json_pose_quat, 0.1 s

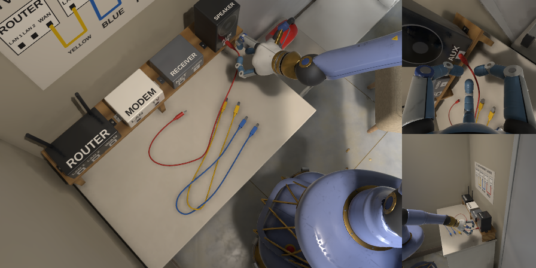R 571 -236 117, 77 -18 -61, -60 14 -79, 23, tips 0 -20 133, 17 9 133, -16 10 133. Camera 408 256 996, 15 -24 -96, -86 -51 -1
{"arm": {"position": [0.571, -0.236, 0.117], "rotation": [0.273, -0.557, 0.704, -0.345], "gripper": 0.023, "thumb": [0.000, -0.020, 0.133], "index": [0.017, 0.009, 0.133], "middle": [-0.016, 0.010, 0.133]}}

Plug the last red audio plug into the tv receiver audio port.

{"arm": {"position": [0.553, -0.232, 0.129], "rotation": [0.273, -0.558, 0.704, -0.344], "gripper": 0.028, "thumb": [0.000, -0.022, 0.133], "index": [0.019, 0.011, 0.133], "middle": [-0.019, 0.011, 0.133]}}
